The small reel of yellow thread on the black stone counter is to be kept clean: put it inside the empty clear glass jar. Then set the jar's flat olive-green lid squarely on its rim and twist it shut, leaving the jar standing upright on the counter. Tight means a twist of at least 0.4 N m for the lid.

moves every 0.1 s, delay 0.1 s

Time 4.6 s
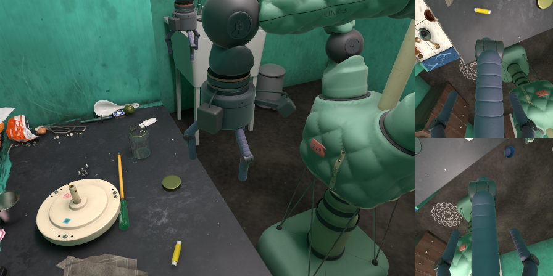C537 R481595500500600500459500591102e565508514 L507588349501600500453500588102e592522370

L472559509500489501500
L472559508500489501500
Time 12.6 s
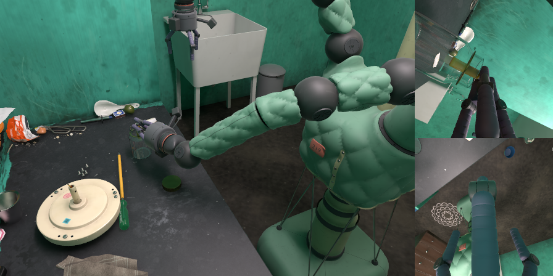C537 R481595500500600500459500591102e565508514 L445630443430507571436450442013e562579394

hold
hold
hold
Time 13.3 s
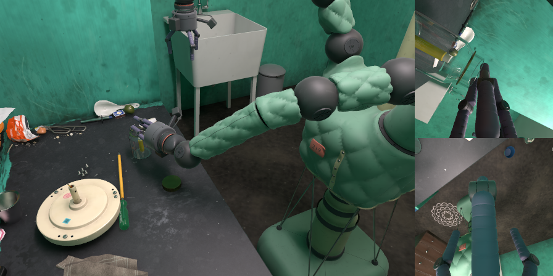C537 R481595500500600500459500591102e565508514 L445630443430507571436450442024e562579394

L505481497
L505482497
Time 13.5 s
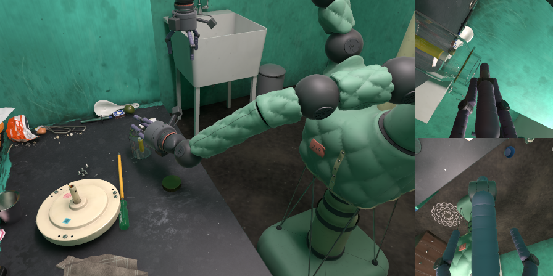C537 R481595500500600500459500591102e565508514 L445629442430507571436450442024e562577393

L504488498
hold
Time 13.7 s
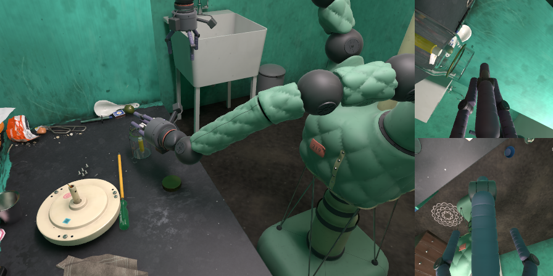C537 R481595500500600500459500591102e565508514 L446626442430507571436450442024e563574393

hold
hold
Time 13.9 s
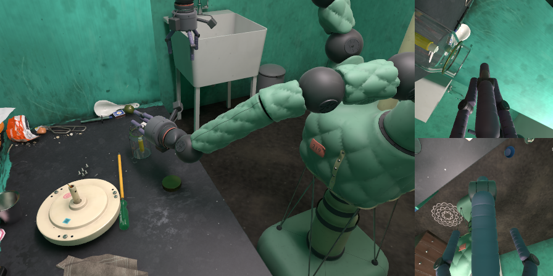C537 R481595500500600500459500591102e565508514 L446624442430507571436450442024e563573392

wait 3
L501498499
hold
hold
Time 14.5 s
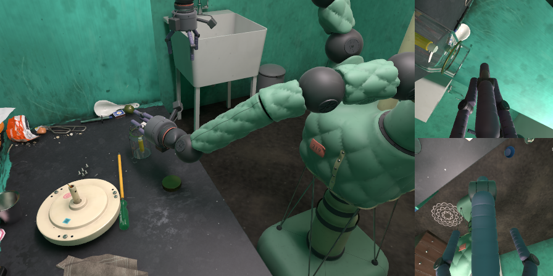C537 R481595500500600500459500591102e565508514 L446624442430507571436450442024e563573392

hold
R500504486500493500500 L513494489495498499540
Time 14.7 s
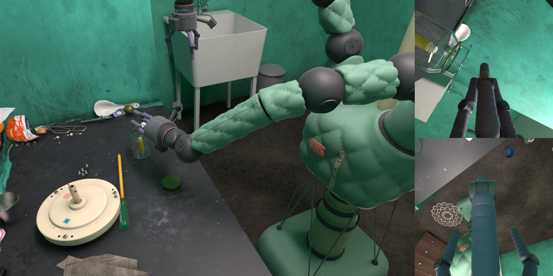C537 R481595500500600500459500591102e565508514 L446624441430507571436450442024e563573392

R499511471500485500500 L524491479489495497540
R498518455500477500500 L537487467484493496540
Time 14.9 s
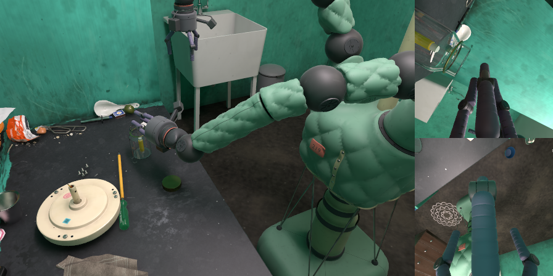C537 R481596498501600500455500590102e565508514 L447624440429509570436449442024e563572392

R498521447500473501500 L545488462481492495540e532432475
R498523442500470501500 L550490457478491494540
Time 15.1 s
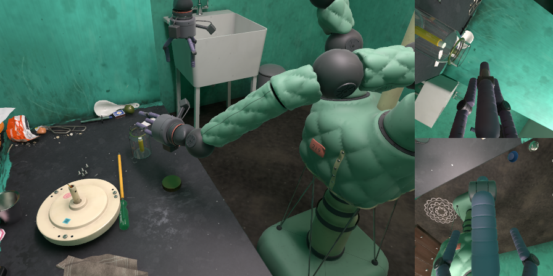C537 R480600488501600500440500580102e561510510 L455621433426520564438444445042e570556386

R497525439500468500500 L553491455477490493540
R497526437500467500500 L555494454476490493540
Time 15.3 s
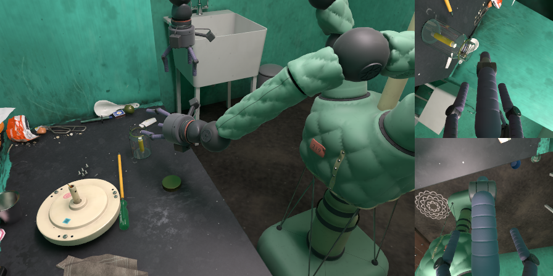C537 R480604481500600500430500571102e559511508 L461620427424528558439440448064e573550384

R496526437500466500500 L556495453476490492538
R496526437499466501500 L556497452476490492500
